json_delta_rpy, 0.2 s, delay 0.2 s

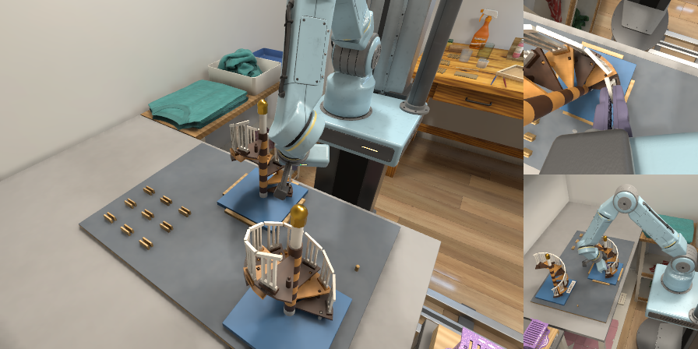R 447 19 135, -46 -28 -84, -50 86 -1, 3. Base. Camera 939 286 566, -63 -45 -64, -57 82 -1

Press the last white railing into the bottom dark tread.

{"arm": {"position": {"x": 0.3, "y": -0.1, "z": -0.9}, "grip": 0.00}}
